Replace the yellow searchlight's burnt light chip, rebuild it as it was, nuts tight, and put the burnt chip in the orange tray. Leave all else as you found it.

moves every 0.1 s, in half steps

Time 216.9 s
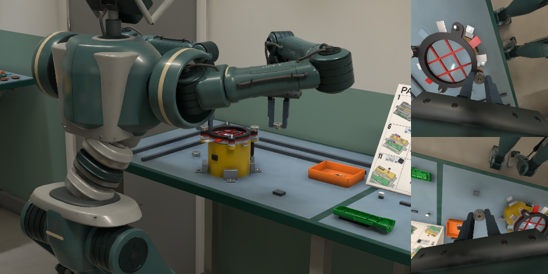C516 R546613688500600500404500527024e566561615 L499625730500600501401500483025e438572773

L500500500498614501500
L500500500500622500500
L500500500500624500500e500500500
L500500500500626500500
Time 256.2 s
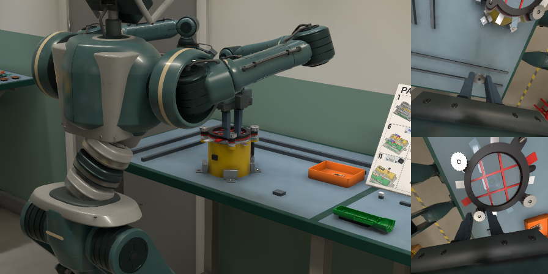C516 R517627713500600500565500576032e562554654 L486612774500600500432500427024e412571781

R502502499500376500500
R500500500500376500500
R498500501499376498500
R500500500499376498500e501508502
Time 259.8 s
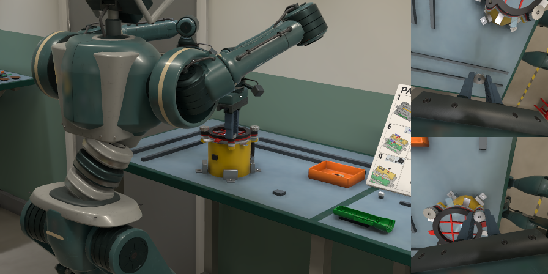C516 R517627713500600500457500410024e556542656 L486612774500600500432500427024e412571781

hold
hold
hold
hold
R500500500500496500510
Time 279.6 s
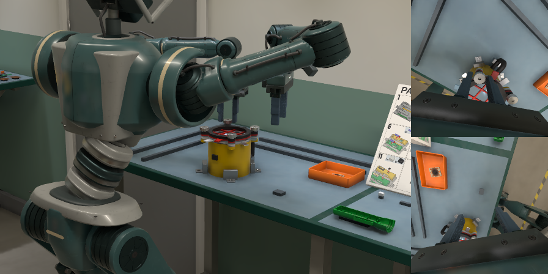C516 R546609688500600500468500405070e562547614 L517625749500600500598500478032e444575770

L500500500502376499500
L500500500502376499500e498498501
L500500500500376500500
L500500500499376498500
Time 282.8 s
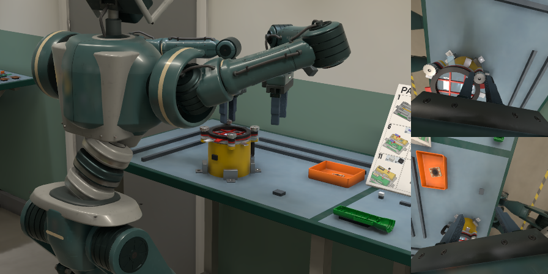C516 R547609688500600500468500405070e562548614 L517625749500600500571500571024e444576770

L500500500501624502500
L500500500500624503500e503498500
L500500500498624501500
L500500500498624501500
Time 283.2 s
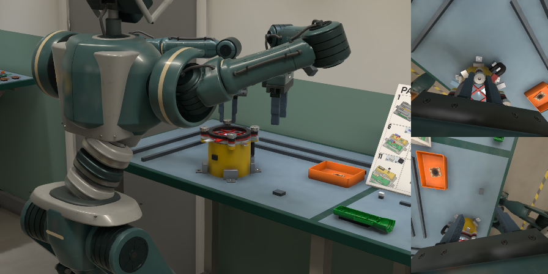C516 R547609688500600500468500405070e562547614 L517625749500600500597500477025e444575770

L500500500500624500500e501498502
L500500500501624502500
L500500500501624502500
L500500500498624501500
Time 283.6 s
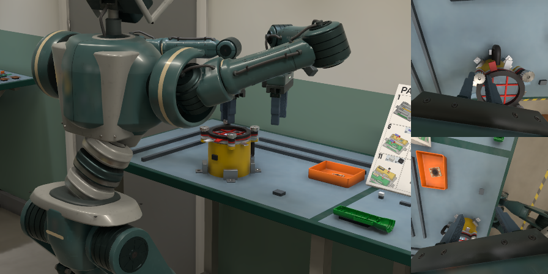C516 R547609688500600500468500405070e562548614 L516625749500600500553500415025e444575770

L500500500498616501500e498496501
L500500500500574500500
L500500500500530500500
hold
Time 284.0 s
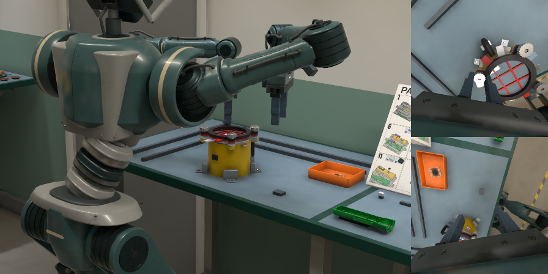C516 R547609688500600500468500405070e562547614 L516625749500600500499500400024e444575770

hold
L500500500500448500507
L500500500502400499500
L500500500502378499500e501500502
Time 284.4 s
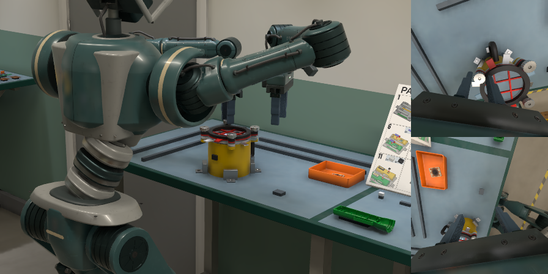C516 R547609688500600500468500405070e562547614 L516625749500600500544500410031e444576770

L500500500500376500500
L500500500499376498500e501498502
L502500499502374499500
L500500500502376499500
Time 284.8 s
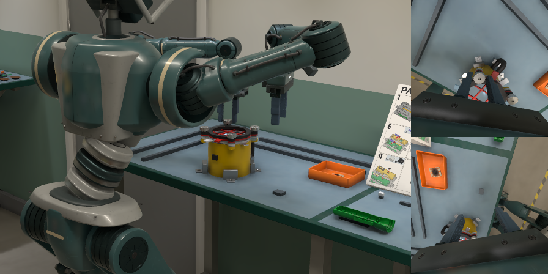C516 R546609688500600500468500405070e562548614 L517625749500600500598500478031e444575770

L500500500500376500500e503500500
L498500501499376498500
L500500500502376499500e501498502
L500500500502376499500
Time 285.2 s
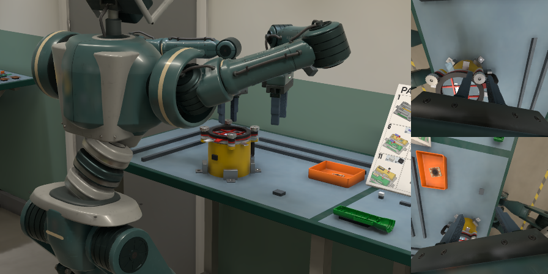C516 R546609688500600500468500405070e562548614 L516626749500600501578500562031e444576770

L502500499500374500500e503498500
L500500500499376498500
L500500500499376498500
L500500500500376500500e501500502
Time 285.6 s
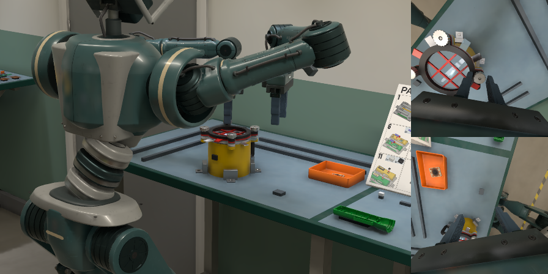C516 R546609688500600500468500405070e562548614 L517625749500600500499500600031e444576770

L500500500500376500500
L500500500502376499500
L500500500502376499500e498498501
L500500500500376500500
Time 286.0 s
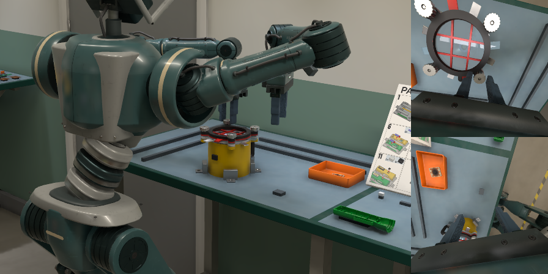C516 R547609688500600500468500405070e562548614 L517625749500600500422500562031e444576770

L500500500499376498500
L500500500500374497500e497500503
L500500500502376499500
L500500500500378500500
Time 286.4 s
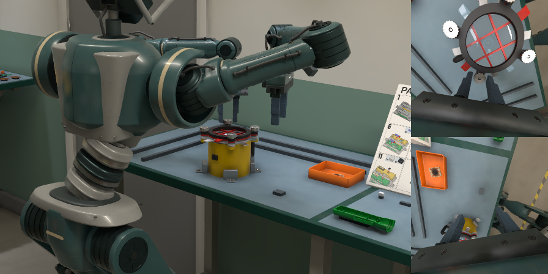C516 R546609688500600500468500405070e562548614 L517625749500600500403500477031e444576770

L500500500500392500468e498498501
L500500500500476500500
L500500500500566500500
L500500500500614500500
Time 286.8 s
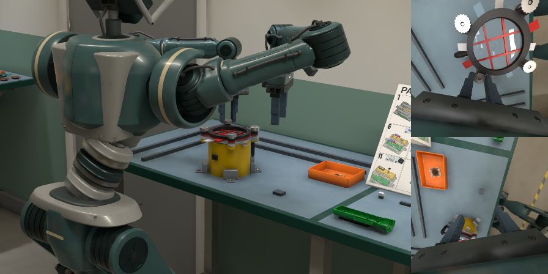C516 R546609688500600500468500405070e562548614 L517625749500600500403500478024e444576770

L500500500498624501500e498498501
L500500500498626501500
L500500500501624502500
L500500500501624502500e503498500
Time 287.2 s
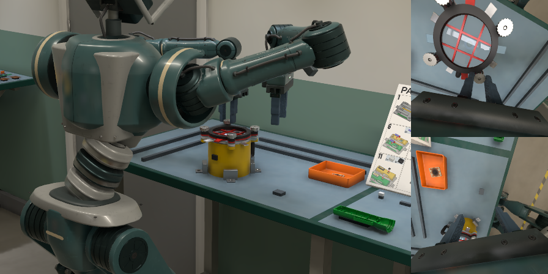C516 R546609688500600500468500405070e562548614 L517625749500600500422500562024e444576770

L500500500500624503500
L500500500500624503500
L500500500501626502500e500498500
L500500500500626500500
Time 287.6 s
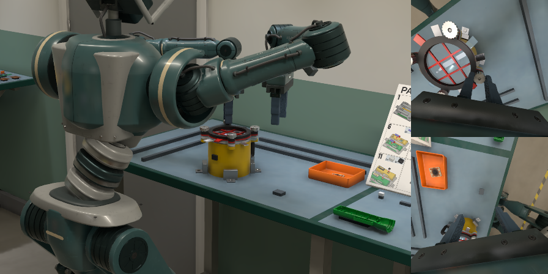C516 R547609688500600500468500405070e562548614 L517626749500600500501500600024e444576770

L500500500501624502500
L500500500501624502500e503496500
L500500500501622502500
L500500500498624501500
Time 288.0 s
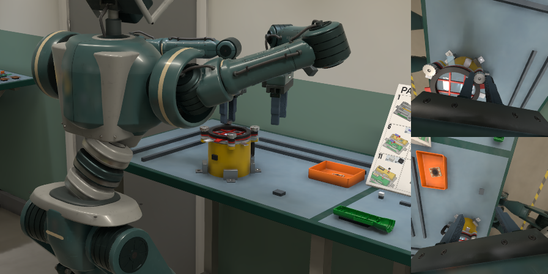C516 R547609688500600500468500405070e562548614 L517626749500600500578500562024e444576770

L500500500498624501500e501498502
L500500500500624503500
L500500500501624502500
L500500500501624502500
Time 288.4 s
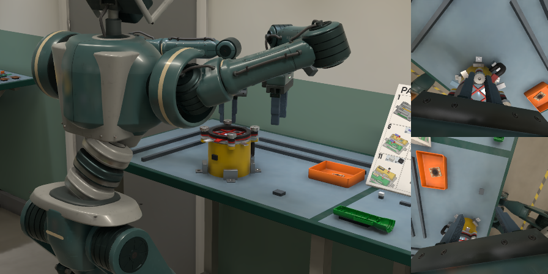C516 R546609688500600500468500405070e562548614 L517626749500600500599500488024e444576770

L500500500500624503500e503496500
L500500500500624503500
L500500500500624503500
L500500500501624502500e503498500
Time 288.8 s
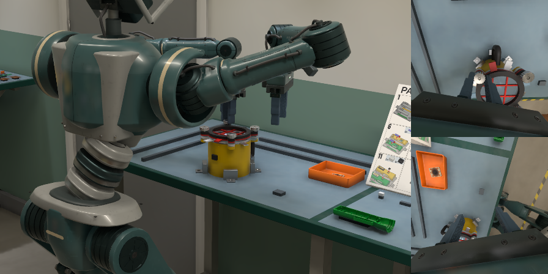C516 R547609688500600500468500405070e562548614 L517626749500600500544500410024e444576770

L500500500500620500500
L500500500500484500500
hold
hold
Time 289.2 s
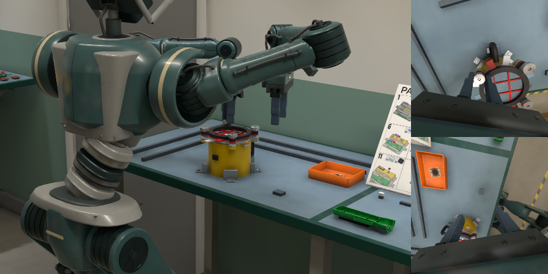C516 R547609688500600500468500405070e562548614 L517626749500600500539500408024e444576770

hold
L500500500500498500500
L500500500500498500510
L500500500500498500508
hold
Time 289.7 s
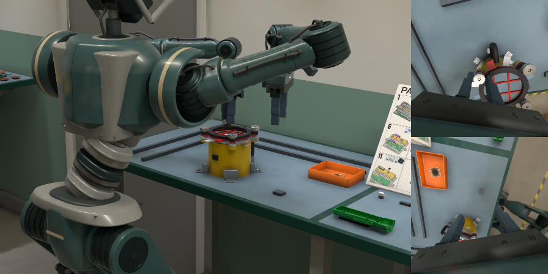C516 R547609688500600500468500405070e562548614 L517626749500600500540500408032e444576770

hold
hold
L500494500
L500486500
L500474500
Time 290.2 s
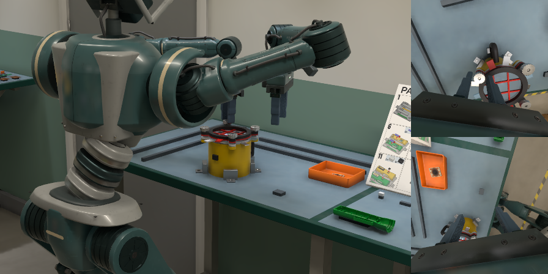C516 R547609688500600500468500405070e562548614 L517624749500600500541500409032e444575770

L500464500
L497456503
L491454508500500500538
L466458528500490500500
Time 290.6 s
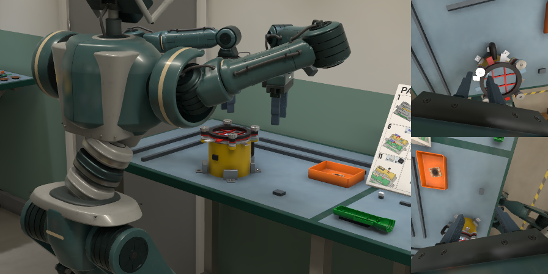C516 R547609688500600500468500405070e562548614 L516616750500600500541500409036e444571770

L442468549500478500500e442482530
L423476564500470500500e417488538
L416480568500468500500e412490535
L416484568500468500500
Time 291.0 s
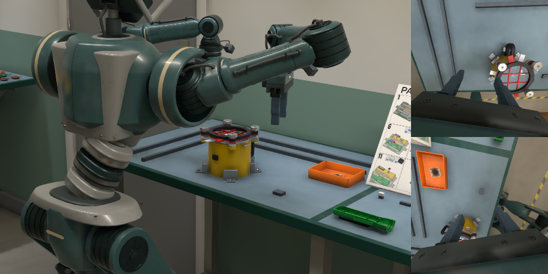C516 R547609688500600500468500405070e562547614 L501610762501600500557500418070e428569777

L421484564498472501500
L436486551498478501500
L453490537501484502500
L475494521501490502500
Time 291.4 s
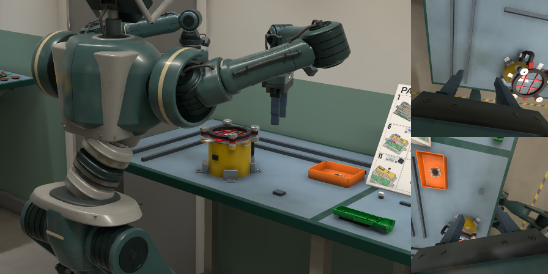C516 R546609688500600500468500405070e562548614 L487607773500600500570500429070e414569780

L491498508
hold
hold
hold
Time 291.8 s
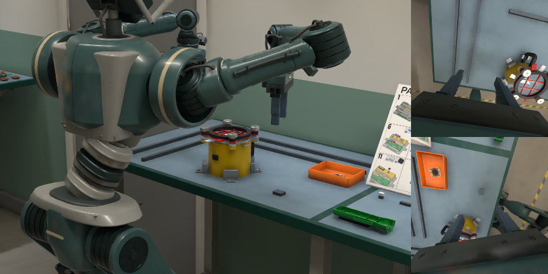C516 R547609688500600500468500405070e562548614 L486607774500600500571500430070e413569780

hold
hold
hold
hold
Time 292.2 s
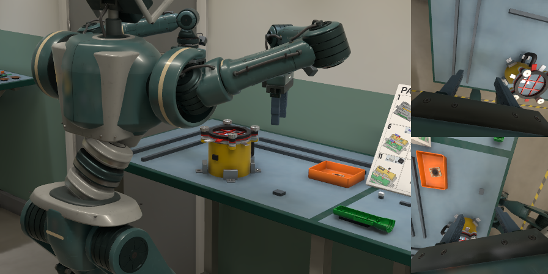C516 R547609688500600500468500405070e562548614 L486607774500600500571500430070e413569780

hold
hold
hold
hold
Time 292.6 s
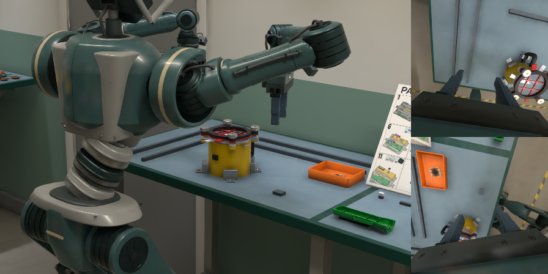C516 R547609688500600500468500405070e562548614 L486607774500600500571500430070e413569780

done
